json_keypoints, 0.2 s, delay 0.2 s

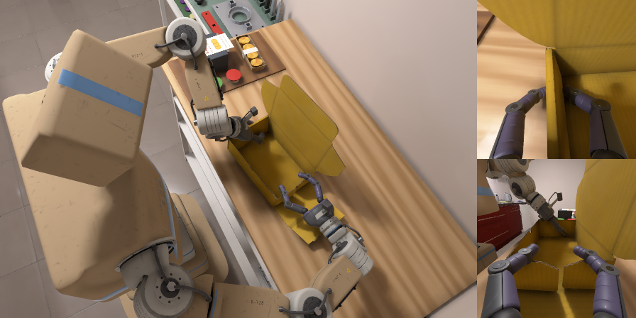R 458 -151 77, -10 99 -8, 99 10 -1, 57, tips 0 -38 146, 0 36 146. L 478 75 22, 71 4 -71, 8 -100 2, 19, tips 0 18 146, 0 -17 146. Base. Camera 103 -357 936, 26 36 -90, 88 -48 6
{"right": {"points": [470.6, -269.8, 85.9, 420.0, -154.7, 77.0, 496.1, -146.8, 76.3], "thumb": [0.0, -37.6, 145.8], "index": [0.0, 35.6, 146.1]}, "left": {"points": [393.1, 70.3, 107.0, 479.3, 56.0, 22.5, 476.2, 94.4, 21.6], "thumb": [0.0, 17.7, 145.7], "index": [0.0, -17.5, 146.4]}, "base": [0.0, 0.0, 0.000]}

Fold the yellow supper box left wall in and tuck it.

{"right": {"points": [472.0, -269.4, 73.5, 421.3, -154.8, 65.3, 494.5, -146.1, 65.5], "thumb": [0.0, -36.5, 145.6], "index": [0.0, 34.3, 146.2]}, "left": {"points": [402.5, 65.5, 110.2, 480.8, 64.6, 17.9, 476.4, 97.4, 19.7], "thumb": [0.0, 16.7, 145.9], "index": [0.0, -15.6, 146.3]}, "base": [-0.1, -0.1, 0.000]}
